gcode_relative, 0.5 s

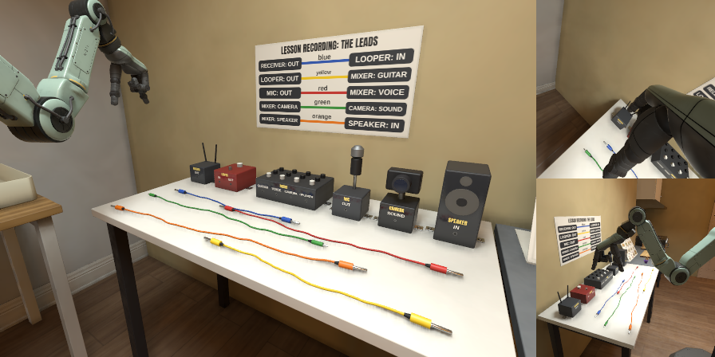R 698 147 353, 0 0 -100, 100 0 0, 81, tips 20 -13 147, 20 121 150, 8 53 90, -13 48 80. Base. Camera -55 -637 375, 89 35 -30, 36 -93 -1

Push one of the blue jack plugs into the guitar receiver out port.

G91 G1 X0.5 Y0.7 Z0.3 A0.0 B0.0 C0.0 S80.8
M100 (base) 112.4 1.4 1.5
